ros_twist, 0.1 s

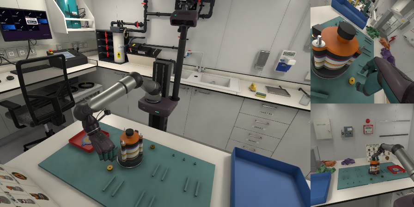R 719 95 99, -1 0 -100, 16 99 0, 17, tips 16 24 124, 16 68 124, 6 44 73, -10 40 65, -21 39 59. Base. Camera 1087 473 661, -81 -35 -47, -43 90 6

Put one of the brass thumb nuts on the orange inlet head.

twist: {linear: {x: 0.005, y: -0.003, z: -0.079}, angular: {x: 0.00, y: 0.00, z: 0.00}}
gripper: {position: 0.023}
thumb: {thumb_x: 0.000, thumb_y: 0.000, thumb_z: 0.000}
index: {index_x: 0.000, index_y: 0.000, index_z: 0.000}
middle: {middle_x: 0.000, middle_y: 0.000, middle_z: 0.000}
ring: {ring_x: 0.000, ring_y: 0.000, ring_z: 0.000}
little: {little_x: 0.000, little_y: 0.000, little_z: 0.000}
cmd_vel: {linear: {x: 0.000, y: 0.000}, angular: {z: 0.00}}
